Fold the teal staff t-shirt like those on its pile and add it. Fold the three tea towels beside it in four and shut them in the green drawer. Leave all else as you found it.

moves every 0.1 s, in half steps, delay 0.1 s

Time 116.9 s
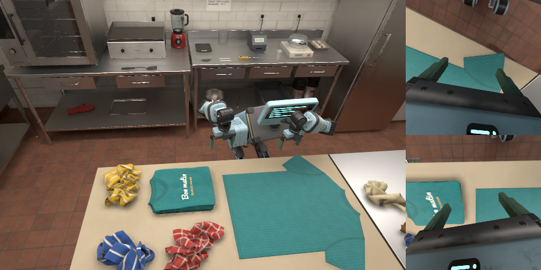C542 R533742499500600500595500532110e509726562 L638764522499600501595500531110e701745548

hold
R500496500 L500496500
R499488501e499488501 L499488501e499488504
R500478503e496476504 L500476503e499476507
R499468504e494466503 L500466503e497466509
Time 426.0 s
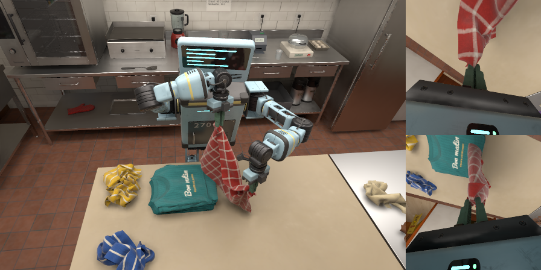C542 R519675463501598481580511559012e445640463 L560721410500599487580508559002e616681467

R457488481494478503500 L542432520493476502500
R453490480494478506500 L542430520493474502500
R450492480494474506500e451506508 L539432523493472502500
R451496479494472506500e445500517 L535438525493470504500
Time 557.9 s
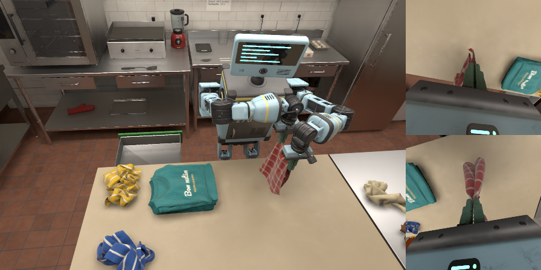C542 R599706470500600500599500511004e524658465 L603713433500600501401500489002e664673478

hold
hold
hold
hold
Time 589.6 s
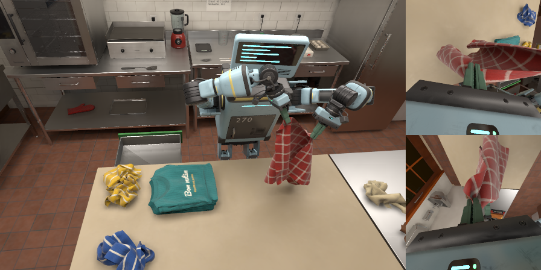C542 R589658449550583475490534593002e494643476 L627685455459589479409464523002e704664514

hold
hold
hold
hold
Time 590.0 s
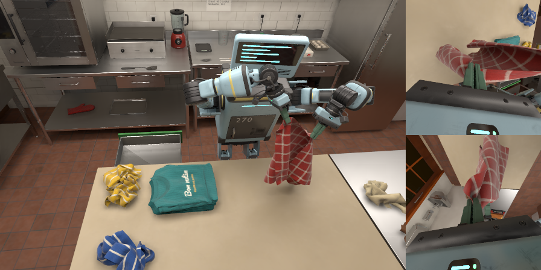C542 R589658449550583475490534593002e494643476 L627685455459589480409464523002e704664514

hold
hold
hold
hold
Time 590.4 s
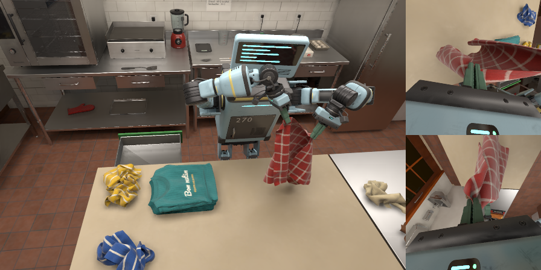C542 R589658449550583475490534593002e494643476 L627685455459589480409464523002e704664514

hold
hold
hold
hold
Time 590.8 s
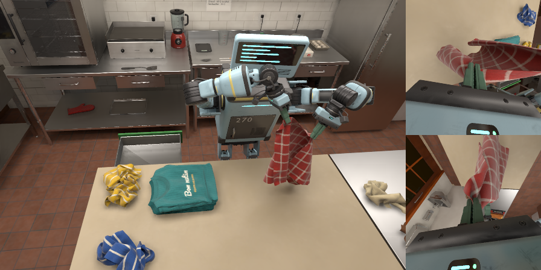C542 R589658449550583475490534593002e494643476 L627685455459589479409464523002e704664514

hold
hold
hold
L500500500500500500528
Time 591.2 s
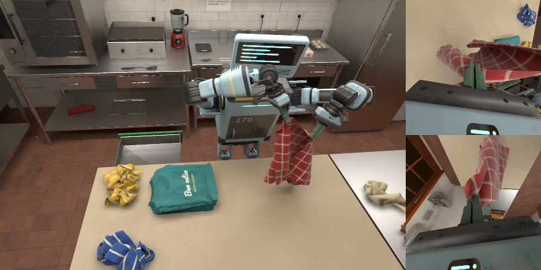C542 R589658449550583475490534593002e494643476 L627685455459589479409464523002e704664514

hold
hold
hold
hold
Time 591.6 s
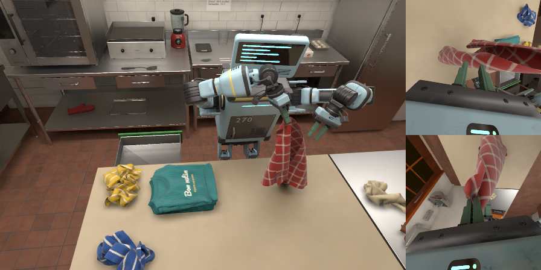C542 R589657449550583475490534593002e494643476 L627685455459589480409464522030e704664514

hold
hold
R500494500497500503500 L514504502497506503500
R499486499496502504500 L533508503493514507504
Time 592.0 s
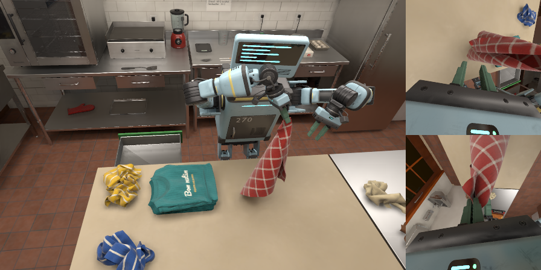C542 R589657449550583475490534593002e494643476 L627685455459589480409464522030e704664514

R500476500494504506500 L551514504492522512500
R501470501493504507500 L561518506489526514506
R501468501492504509500 L562522507488530516500
R500468500489504509500 L555526506486530514500
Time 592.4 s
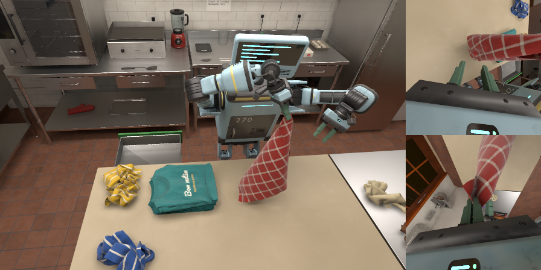C542 R589653449545584471490537592002e497639478 L637688456449584481417459538037e710672521

R499470499489504509500 L544530506486530514500
R499470499490504507500 L533532506488528516504
R500470500492504506500 L523534502482524516500
R500470500493504504500 L517538500476522516500
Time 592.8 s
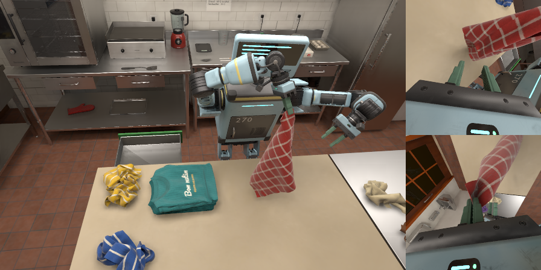C542 R589646449539584463490543590002e501634482 L647694458436575486433455559041e716682529

R501470501493502504500e516480518 L511542500475520515500
R503468500493502504500e513482521 L510546498474518516503
R503470500492502503500 L508550500474518516500
R503474500492504503500 L510556501474518516500
